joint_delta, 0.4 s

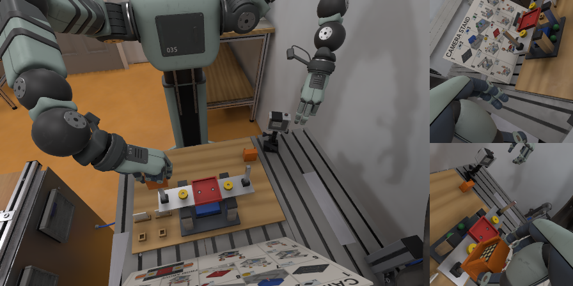R joints 123 21 33 71 2 -58 -88, 571 -116 234, -2 -1 -100, 2 100 -1, 25, tips 13 14 104, 13 65 105, 5 38 53, -9 35 47. L joints 171 42 -9 126 9 -11 -62, 436 293 225, 0 1 -100, -86 52 0, 44, tips 13 -11 104, 20 -68 105, 5 -68 105, -8 -34 55. Torso joints 745. Base. Camera 844 -40 635, -65 13 -75, 20 98 0

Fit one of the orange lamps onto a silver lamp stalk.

R492499498501496508497484t502520496i502480496m500500500r500500500 L500500500500500500500501t500500500i500500500m500500500r500500500 B500500500
